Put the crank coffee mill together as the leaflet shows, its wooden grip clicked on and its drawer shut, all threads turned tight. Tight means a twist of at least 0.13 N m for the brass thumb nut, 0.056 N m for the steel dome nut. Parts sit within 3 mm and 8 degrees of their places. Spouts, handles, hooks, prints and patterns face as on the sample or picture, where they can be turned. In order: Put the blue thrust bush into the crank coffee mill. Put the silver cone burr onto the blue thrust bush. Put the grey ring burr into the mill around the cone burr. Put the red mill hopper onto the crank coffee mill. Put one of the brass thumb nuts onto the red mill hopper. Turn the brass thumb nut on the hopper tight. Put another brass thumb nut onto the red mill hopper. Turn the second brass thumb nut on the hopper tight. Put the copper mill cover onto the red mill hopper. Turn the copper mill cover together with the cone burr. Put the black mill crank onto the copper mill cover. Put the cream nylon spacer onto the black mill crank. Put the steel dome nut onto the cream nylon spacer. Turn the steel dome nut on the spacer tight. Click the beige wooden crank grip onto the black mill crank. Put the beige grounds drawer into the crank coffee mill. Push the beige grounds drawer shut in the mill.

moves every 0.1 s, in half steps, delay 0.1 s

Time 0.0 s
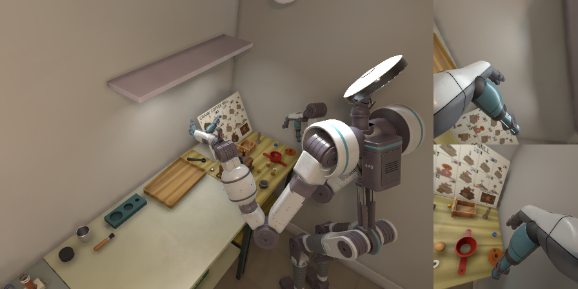C539 R621753598501600500461500592119t521486652i530630654m506630655e657791518 L492704551508489599593465488119t521513652i530370654m506370654e569792450

hold
B500501501
B499503503
B497507505
B495511508
B493515511
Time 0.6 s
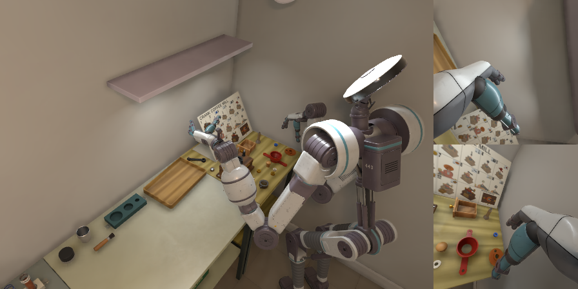C539 R619753597501600500460501592119t521486652i530630654m506630655e655791516 L490704549507489599593465489119t521513652i530370654m506370654e568792447

B492518514
B490521516
B489524518
B488527521
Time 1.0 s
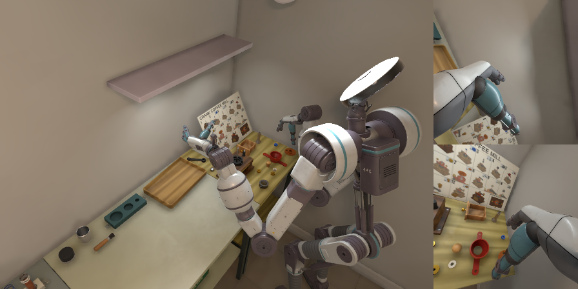C539 R610753590501600500457501590119t521486652i530630654m506630655e649791511 L483704537504489599593465493119t521513652i530370654m506370654e564792439

B487530523
B485532525
B484535526
B483536528
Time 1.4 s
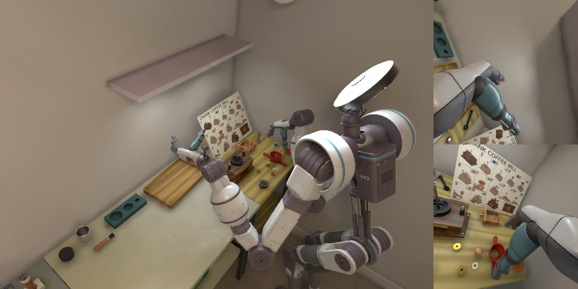C539 R595753576501600500451501587119t521486652i530630654m506630655e639791500 L471704515497489599593464499119t521513652i530370654m506370654e559792423

B482538529
B482539530
B482540530
B481540531
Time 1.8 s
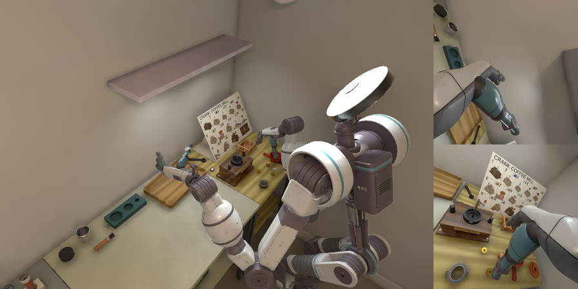C539 R576753556501600500444501583119t521486652i530630654m506630655e626791484 L458704485489489599593465506119t521513652i530370654m506370654e553792401

B481541531
B481541532
B481541531
B481540531
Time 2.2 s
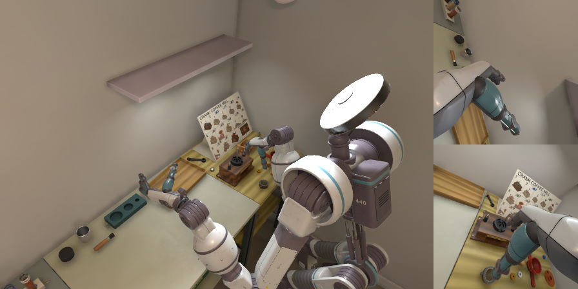C539 R555753531501600500436501577119t521486652i530630654m506630655e611791462 L445704448479489597592465515119t521513652i530370654m506370654e547792371

B482539530
B483537529
B483536527
B484534526
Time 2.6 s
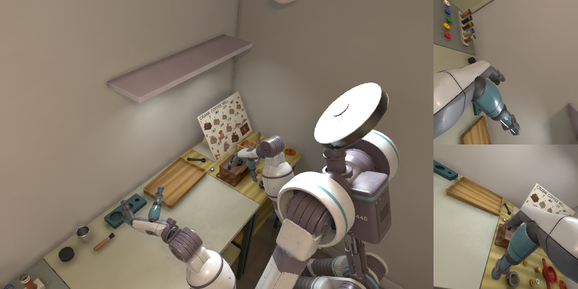C539 R540753507501600500430500571119t521486652i530630654m506630655e602791444 L437704416471489595591464523119t521513652i530370654m506370654e546792348

B485532524
B487529523
B488526520
B490523518
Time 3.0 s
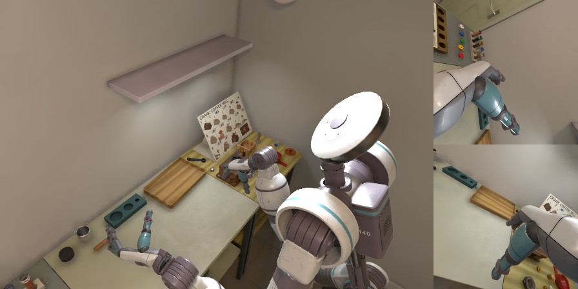C539 R529753488501600500425500566119t521486652i530630654m506630655e595791430 L432704389465489593589464529119t521513652i530370654m506370654e546792330

B491521516
B492518514
B494514511
B495510507
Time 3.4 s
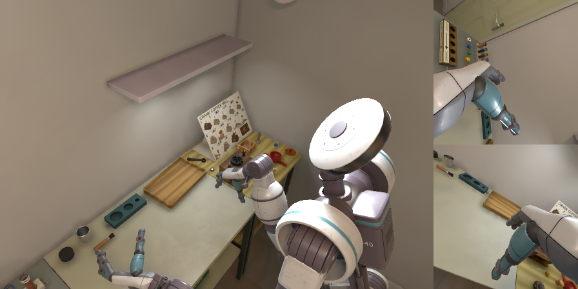C539 R523753475501600500422500563119t521486652i530630654m506630655e592791421 L430704372461489591587464533119t521513652i530370654m506370654e546792319

B497506505
hold
hold
hold
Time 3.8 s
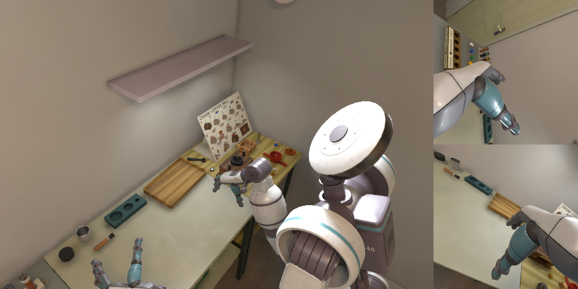C539 R522753471501600500422500562119t521486652i530630654m506630655e591791419 L430704368460489591587465534119t521513652i530370654m506370654e547792317

R499496502 L500494500
R500480500502500501500e497480490 L501480498e499484502
R498458499e500460490 L501460498502500501500e498466506
R498442499e499444494 L501442498e497452510
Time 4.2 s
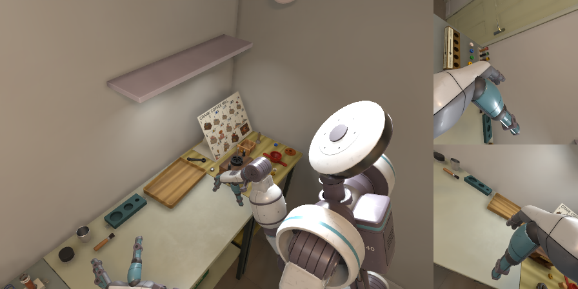C539 R521750472500600501422500562119t521486652i530630654m506630655e590787418 L430701368460488591587465534119t521513652i530370654m506370654e546789317

R500440503502500501500e498442499 L503438500500500503500e493448510
R500444503e501444496 L502442501e493452510
R500452500e506448495 L500454500500500500500e499454512
R500460497e513450492 L498462499e505456513
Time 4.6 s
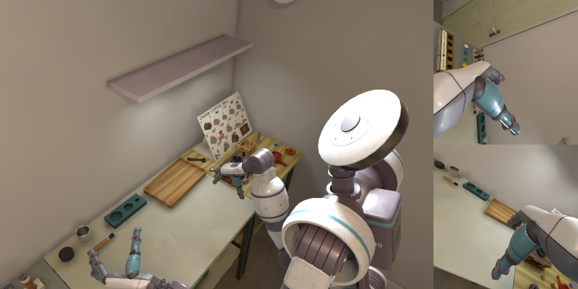C539 R521737472499600502422498562119t521486652i530630654m506630655e590775417 L431688368460487591588466534119t521513652i530370654m506370654e545779319

R501470498498500499500e523454489 L500472500498500499500e511458515
R503488500e531462488 L499488502497500498500e519466518
R503504500497500498500 L498504503498500496500
R501510498
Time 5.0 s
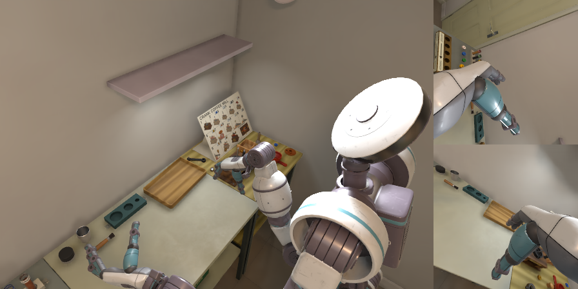C539 R521732472500600501422500562119t521486652i530630654m506630655e595768415 L430684368460488591587465534119t521513652i530370654m506370654e548772323

hold
L500494497
hold
hold
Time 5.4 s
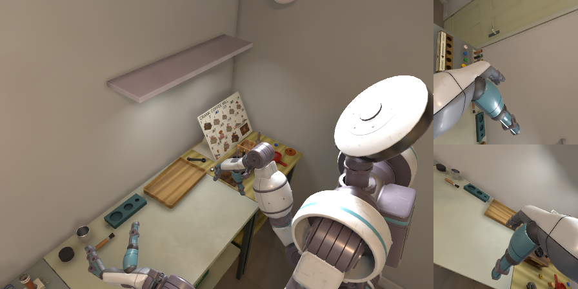C539 R521734472501600500422501562119t521486652i530630654m506630655e595768415 L430685368460489591587464534119t521514652i530370654m506370654e548773322

R500498503
R497500508502498501500
R492502511e502504518
R490504517503496500500e502506528
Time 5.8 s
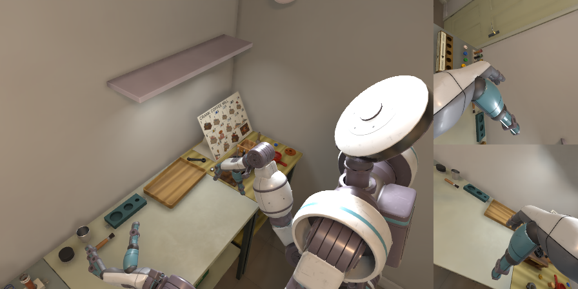C539 R521734473500600501421500561119t521486652i530630654m506630655e595768416 L430685368460489591587464534119t521514652i530370654m506370654e548773322

R488504524504494501500e500506534
R486506530504492501500e502508538
R483506534503490502500e501508547
R480504542505490503500e502508556
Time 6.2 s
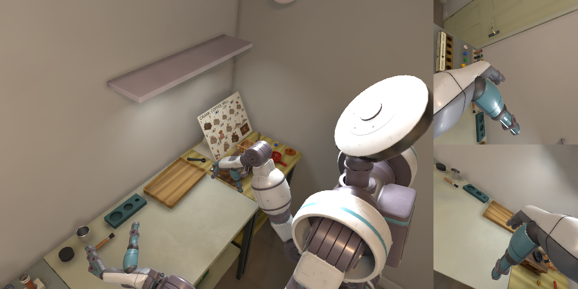C539 R518735478500600503418499558119t521486652i530630654m506630655e595770424 L430685368460489591587464534119t521514652i530370654m506370654e548773322

R480508549505490503500e503508561
R478504555505490503500e502506570
R478500563504488505500e503504578
R479498571504488505500e506502585
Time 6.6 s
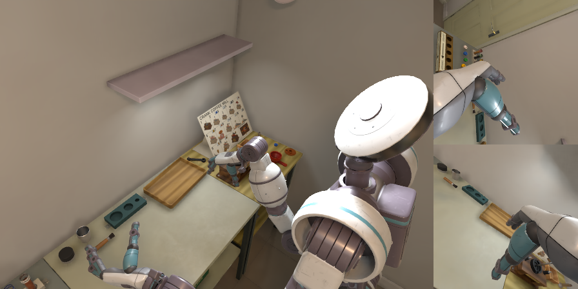C539 R515736487499600506415496552119t521486652i530630654m506630655e596771434 L430685368460489591587464534119t521514652i530370654m506370654e548773322

R482496578504488505500e508498589
R484492584504488505500e509494595
R489488592503488507500e511492599
R497486598503488507500e518490599
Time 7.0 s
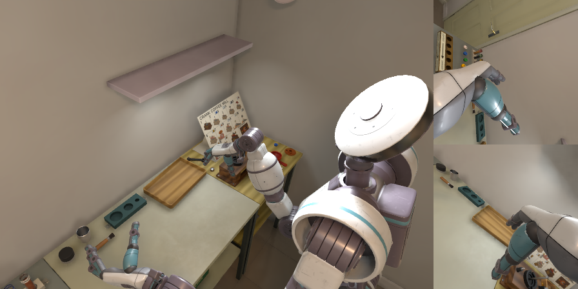C539 R510734505495599509410492543119t521486652i530630654m506630655e597770458 L430685368460489591587464534119t521514652i530370654m506370654e548773322

R509492602503490507500e529492597
R521500598e544494590
R535516593500498503500e558500580
R539522584e571500572
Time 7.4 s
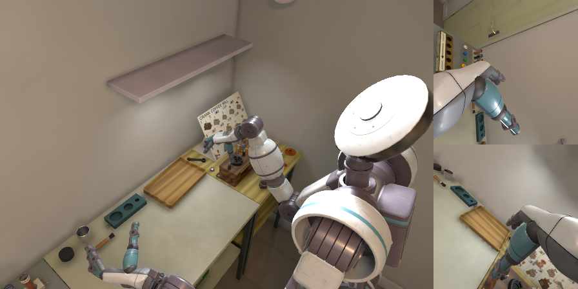C539 R512734525492599509408489538119t521486652i530630654m506630655e605768477 L430685368460489591587464534119t521514652i530370654m506370654e548773322

R543530574502502501500e581502565 L500500500
R545530568500504503500e589500561
R547530565e593498559
R547524565500504503500e593492559
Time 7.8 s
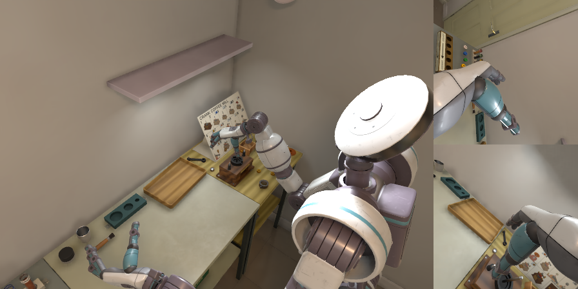C539 R520739539491599510409488539119t521486652i530630654m506630655e618769487 L430685368460489591587464534119t521514652i530370654m506370654e548773322

R548520564499504504500e593486556
R549518559499504504500e594482554
R550514557498504503500e594476554
R551510556497504505500e592472550
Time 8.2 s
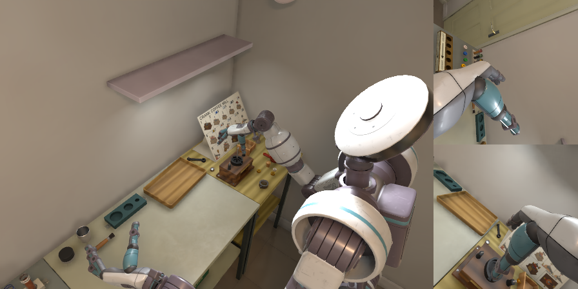C539 R531744553489599510410485541119t521486652i530630654m506630655e642765502 L430685368460489591587464534119t521514652i530370654m506370654e548773322

R554506555497506505500e592468546
R557510550494508505500e594466540
R558506546491510506500e594464537
R557506540489510505500e592460533
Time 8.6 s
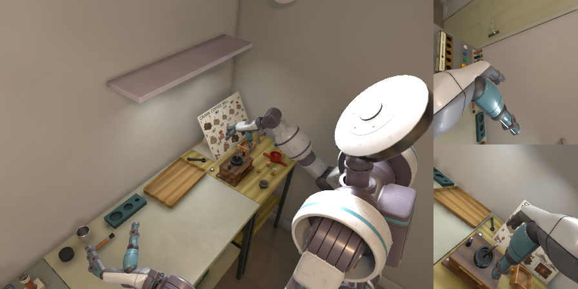C539 R542745564486599507413484546119t521486652i530630654m506630655e661758510 L430685368460489591587464534119t521514652i530370654m506370654e548773322

R557504538489510505500e588458531
R558498539488512506500e588456525
R567498540487516505500e587454520
R578490543484520506500e586454514
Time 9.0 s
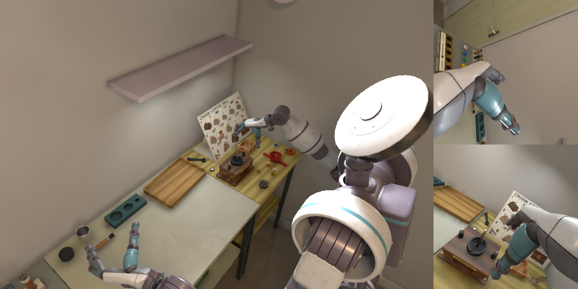C539 R554745571482598501417485554119t521486652i530630654m506630655e679749516 L430685368460489591587464534119t521514652i530370654m506370654e548773322

R585488546481524506500e580458508
R589486544480524503500e570464501
R584480540482524502500e560468498
R576478534483522503500e551470497
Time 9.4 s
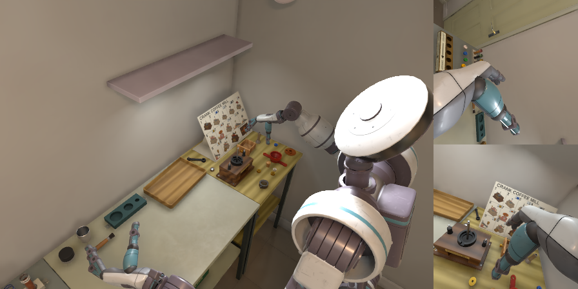C539 R572743580478597492428490568119t521486652i530630654m506630655e694741516 L430684368460489591587464534119t521514652i530370654m506370654e547773322

R567482530486520502500e547472496
R560478526489518502500e541474497
R554478524490516500500e534474500
R546482518490514500500e530478499
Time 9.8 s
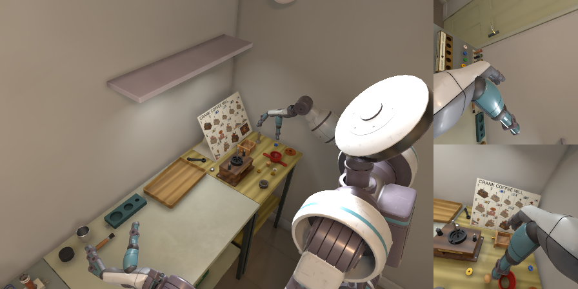C539 R585738585474595485438495579119t521486652i530630654m506630655e703736515 L430685368460489591587464534119t521514652i530370654m506370654e548773322

R537480517492512501500e526480501
R531484512494510501500e522482501
R523488509494508501500e517486500
R515490506e510490500
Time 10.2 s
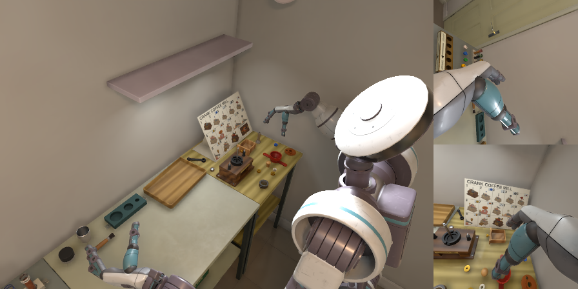C539 R592734588472594482445499584119t521486652i530630654m506630655e707732515 L430685368460489591587464534119t521514652i530370654m506370654e547773322

R509496504e507494500
R503498502500502500500
hold
R500500500500500500500
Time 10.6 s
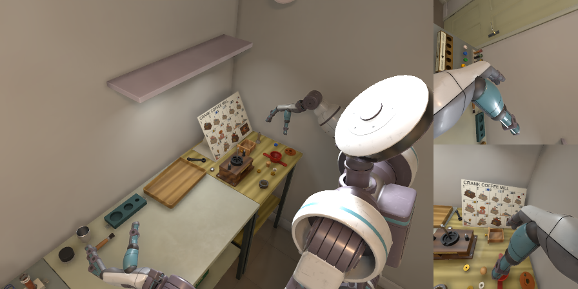C539 R594733589471594482447500585119t521486652i530630654m506630655e708732515 L430685368460489591587464534119t521514652i530370654m506370654e548773322

hold
hold
Re483520496
Re459546488
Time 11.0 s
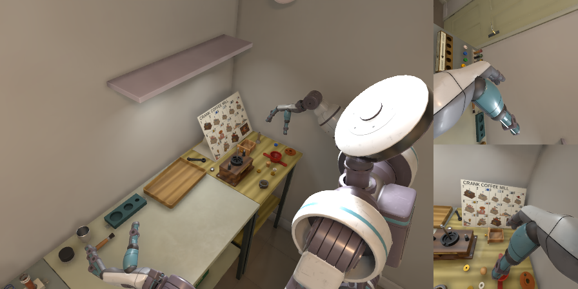C539 R594733589471594482447500585119t521486652i530630654m506630655e707733515 L430685368460489591587464534119t521514652i530370654m506370654e548773322

Re443560484
Re436560484
Re433556484
Re430552485
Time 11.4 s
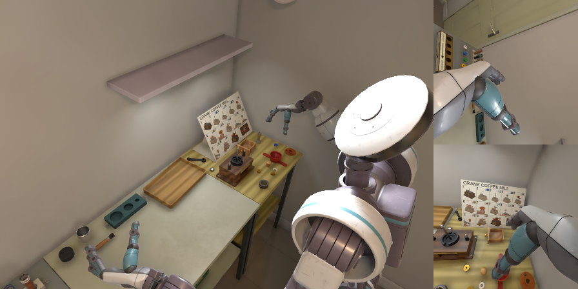C539 R594734589471594482447500585119t521486652i530630654m506630655e695745511 L430685368460489591587464534119t521514652i530370654m506370654e547773322

Re427548485
Re426544487
Re424540486
R497498500e438530490
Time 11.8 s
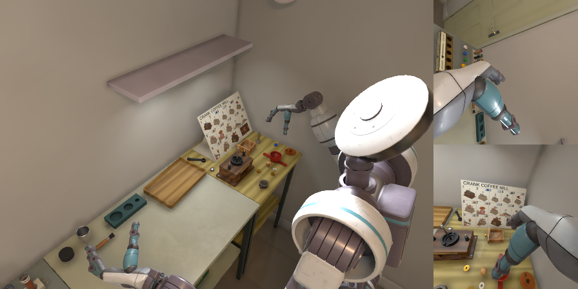C539 R594734589470594482447500585119t521486652i530630654m506630655e680755508 L430685368460489591587464534119t521514652i530370654m506370654e548773322

Re466514496
hold
hold
hold
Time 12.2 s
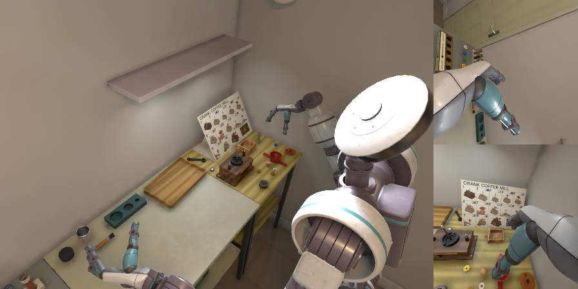C539 R594733589471594482447500585119t521486652i530630654m506630655e675757507 L430685368460489591587464534119t521514652i530370654m506370654e548773322

hold
R500500500
Ri498500500m500490500
Ri496500500m500463493
Ri493500499m501435468
Ri493500499m502438449
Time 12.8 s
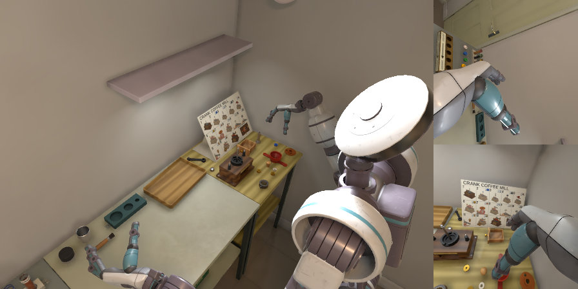C539 R594733589471594482447500585111t521486652i527629653m506606652e675757507 L430685368460489591587464534119t521514652i530370654m506370654e548773322

Rm503463448
Ri498500500m502487468
hold
Rm500499496
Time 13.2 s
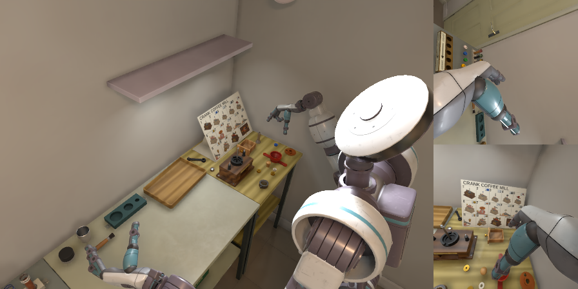C539 R594733589471594482447500585086t521486652i521630653m508555595e675757507 L430685368460489591587464534119t521514652i530370654m506370654e548773322

Rt500502501i500498501
R500502500503500500500t500505501i500495501
R502506501508498499500t500508502i500492502
R504512505517498497500t500511501i500491501
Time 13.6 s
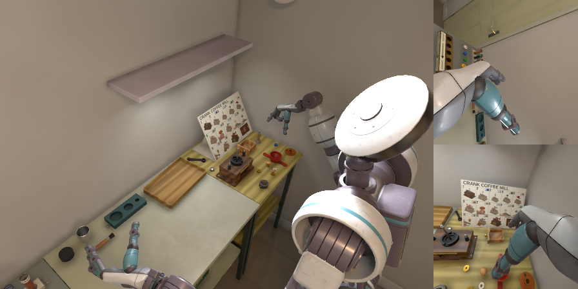C539 R594734589471594483447499585081t522489652i521626654m508554593e676757507 L430685368460489591587464534119t521514652i530370654m506370654e548773322

R508524513522498496500t500512500i500490500
R513544524528498495500i500489500
R517562534532496493500i500490500
R521578547533496492500t500501498i500490499
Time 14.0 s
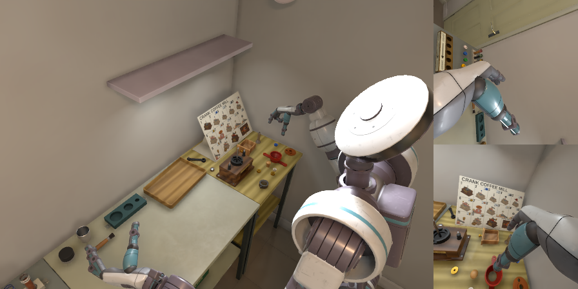C539 R596740593475597498445487582060t522503654i521613654m508554593e681760500 L430685368460489591587464534119t521514652i530370654m506370654e548773322

R523588553530498489500t499504499i500489493
R526594557522500486500t499508500i501489488
R524594559515500486500t500509499i503490484
R523592561509498484500t501510493i503491487e503498502
